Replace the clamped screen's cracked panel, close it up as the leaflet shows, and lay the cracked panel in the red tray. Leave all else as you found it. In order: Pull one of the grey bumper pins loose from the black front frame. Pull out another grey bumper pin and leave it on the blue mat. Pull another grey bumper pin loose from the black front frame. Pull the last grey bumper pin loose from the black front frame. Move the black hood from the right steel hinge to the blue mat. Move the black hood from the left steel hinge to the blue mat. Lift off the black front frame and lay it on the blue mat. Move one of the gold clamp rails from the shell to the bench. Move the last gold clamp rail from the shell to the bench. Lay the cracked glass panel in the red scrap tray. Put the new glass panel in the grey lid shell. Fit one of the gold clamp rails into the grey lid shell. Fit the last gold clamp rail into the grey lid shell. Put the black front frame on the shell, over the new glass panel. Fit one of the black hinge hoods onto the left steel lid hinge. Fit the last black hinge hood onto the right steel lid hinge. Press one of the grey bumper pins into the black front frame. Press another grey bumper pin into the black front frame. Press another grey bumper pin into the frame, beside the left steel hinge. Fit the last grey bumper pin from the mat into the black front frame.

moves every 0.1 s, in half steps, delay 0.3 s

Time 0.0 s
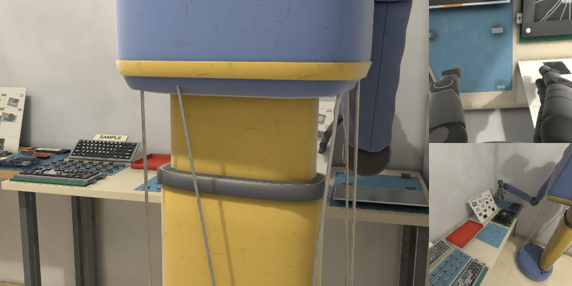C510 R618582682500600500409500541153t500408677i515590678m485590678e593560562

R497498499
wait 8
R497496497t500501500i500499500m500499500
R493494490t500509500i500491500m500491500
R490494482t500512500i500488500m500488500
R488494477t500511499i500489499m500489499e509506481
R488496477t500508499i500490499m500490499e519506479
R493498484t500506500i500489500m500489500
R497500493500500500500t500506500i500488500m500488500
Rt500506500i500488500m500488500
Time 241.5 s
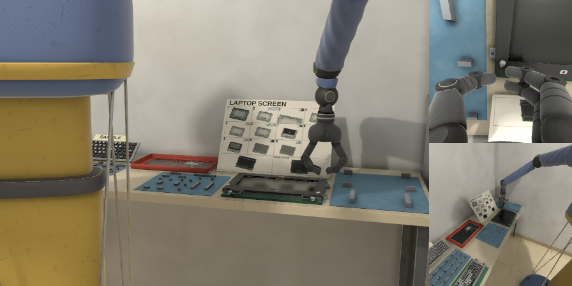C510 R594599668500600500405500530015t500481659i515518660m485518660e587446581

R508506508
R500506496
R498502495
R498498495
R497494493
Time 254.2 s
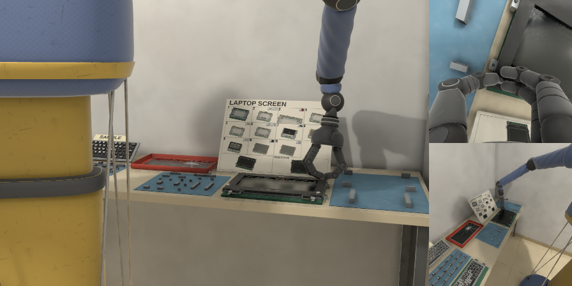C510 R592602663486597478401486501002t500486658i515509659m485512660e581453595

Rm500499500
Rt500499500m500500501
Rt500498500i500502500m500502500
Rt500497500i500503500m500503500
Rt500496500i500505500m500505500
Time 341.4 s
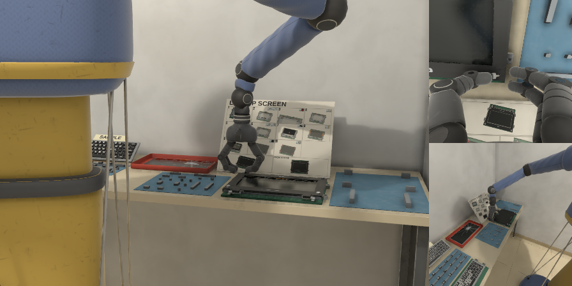C510 R525602688500600500405500530030t500473659i515525661m485526661e573466606

hold
hold
hold
hold
R497496497
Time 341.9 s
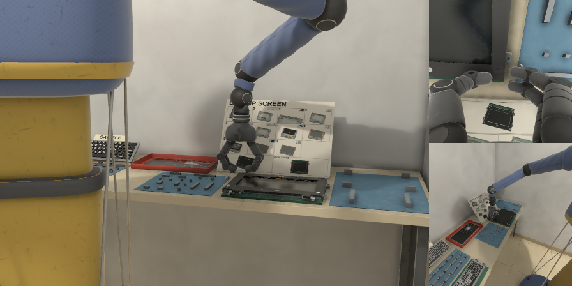C510 R524602689500600500405500530030t500473659i515525661m485526661e573466606

R497490497
R495486498e500492504
R493486499502494499500
R490492498500486500500
R485498496500476500500
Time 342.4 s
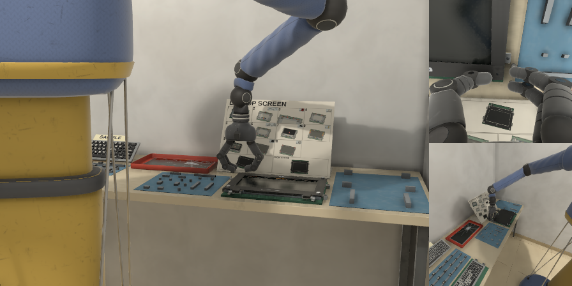C510 R524601689500600500405500530030t500473659i515525661m485526661e573466606

R480500494500470500500
R475500493500466500500
R475498493500466500500
R476498495500468500500
R481498495502474499500
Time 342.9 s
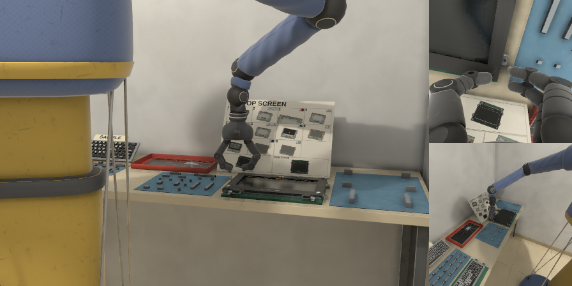C510 R521601688500600500401500512030t500473659i515525661m485526661e573465607

R486498497502482499500
R490498498500488500500
hold
hold
hold
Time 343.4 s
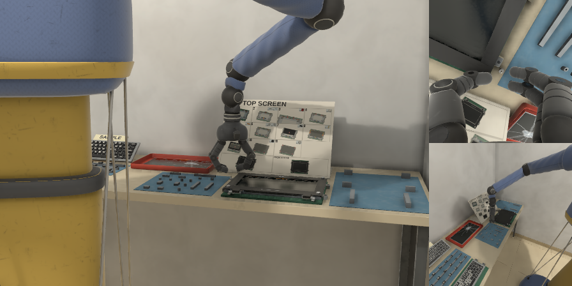C510 R516601687500600500401500489030t500473659i515525661m485526661e572465608

R498496496500496500500t500504500i500494500m500494500
R497496497500490500500
R497498499500484500500t500504499i500495499
R496498500500476500500t500500499i500499499m500499499
R496498500502470499500t500500499i500498499m500498499
R494498501502464499500t500501500i500499500m500499500
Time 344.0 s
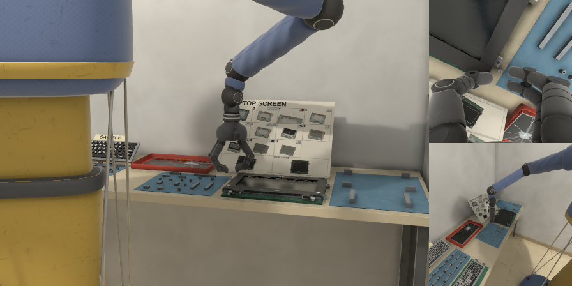C510 R516601687500600500401500485026t500475659i515523661m485523661e571465609

R496498500500462500500t500501500i500499500m500499500
R496498500499462498500t500502500i500499500m500499500
R496500500499462498500i500501500m500501500e494496511
R494500501500462500500m500501500
R495498502500462500500
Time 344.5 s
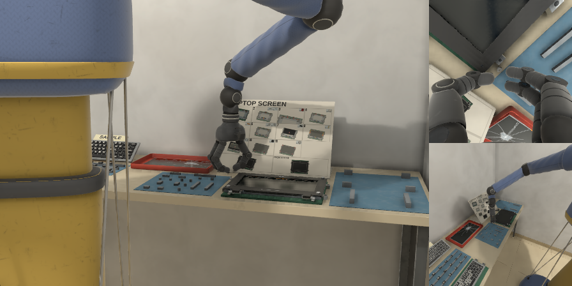C510 R515601688500600500408500460020t500477658i515519660m485519660e571465610

R496498500500462500500
R496498500502464499500
R496498500502464499500
R494498501500468500500
R494498501500472500500
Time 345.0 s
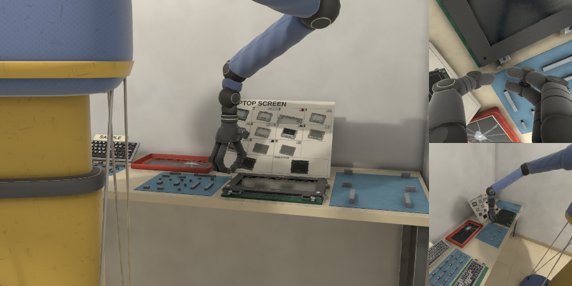C510 R514602689500600500430500429019t500478658i515520660m485520660e570464612

R496498500500480500500
R497498499500488500500
R497506499500494500500
R498514496
R498518496
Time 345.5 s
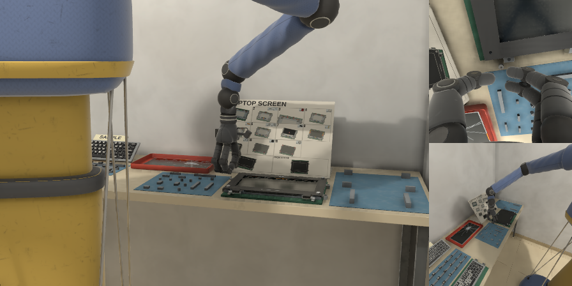C510 R513603689500600500451500413019t500478658i515520660m485520660e569464613

R499514498
R497510499
R499506498
R501502502
R502498505
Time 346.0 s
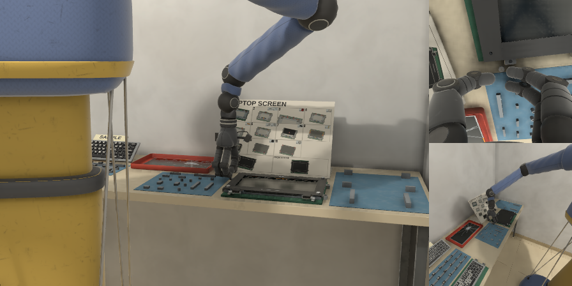C510 R513606689500600500454500411019t500478658i515520660m485520660e568466614

R501496508
R501496508
R502496510
R502496510
R502496505
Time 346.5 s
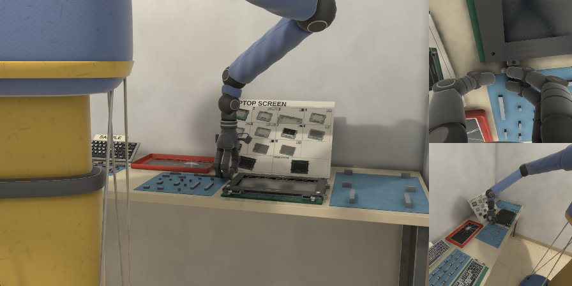C510 R514608690500600500454500411019t500478658i515520660m485520660e568467614

hold
hold
hold
hold
R499498498
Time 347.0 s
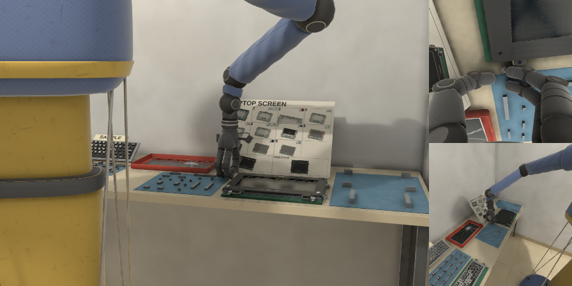C510 R515608693500600500454500411019t500478658i515520660m485520660e567467615

hold
R501498502
R502496505e497496508
R501496508
R500496511
R500496509
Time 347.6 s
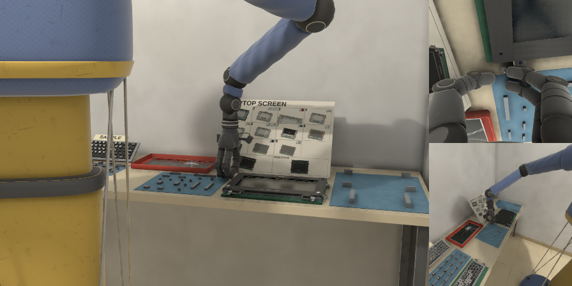C510 R515608693500600500454500411019t500478658i515520660m485520660e567467615

R502496510
R502496510
R501496506
R498496501
R498496495500502500500
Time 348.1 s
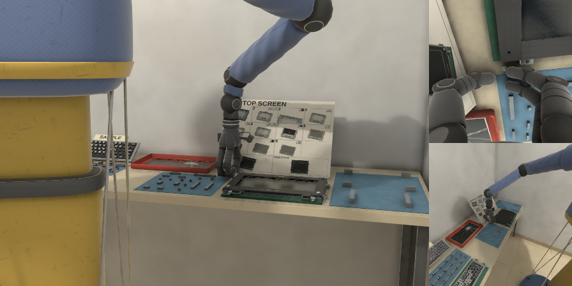C510 R516608696500600500454500411019t500478658i515520660m485520660e566466617

R499496492501514502500t500502499i500499499m500498499
R501496493502524505500t500502500i500498500m500498500
R502496495501530508500i500499500m500499500
R503496497501532508500t500501500i500499500m500499500
R503496497501532506500
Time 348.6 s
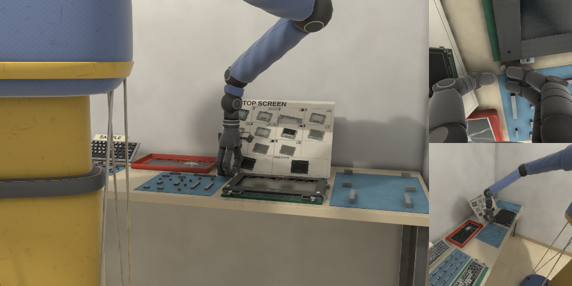C510 R516608696499600500448499415017t500479658i515519660m485519660e566467617

R504496494501530506500t500500501
R500496496501520506500
hold
hold
hold
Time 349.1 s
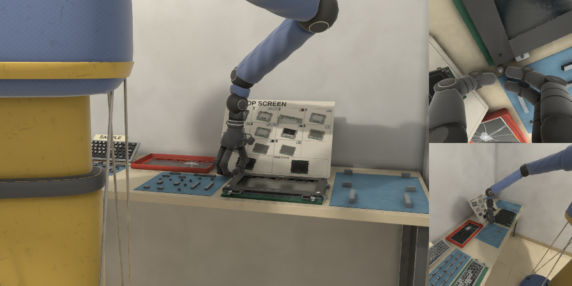C510 R517607695493600502427496432015t500480658i515518660m485518660e569467612

R502496495500496500500
R505496491500492500500
R505498491
R502502495
R499504498
R497502499
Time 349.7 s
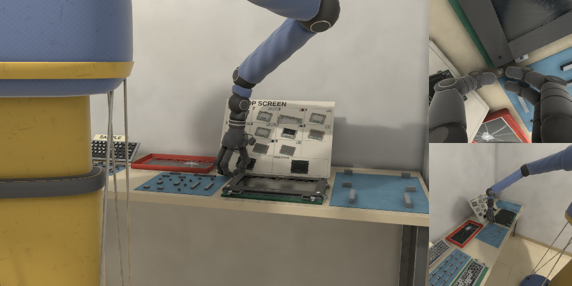C510 R518607695492600502428495431015t500480659i515518660m485518660e570467611

R497502499
hold
R498500496
hold
hold
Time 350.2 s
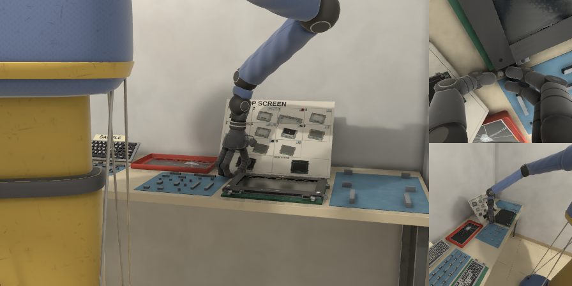C510 R518609695492600502429495430015t500480659i515518660m485518660e569467611

hold
Rt500505500i500496500m500495500
hold
R497498497i500496500
Rt500503500i500496500m500495500
Rt500503501i500496501
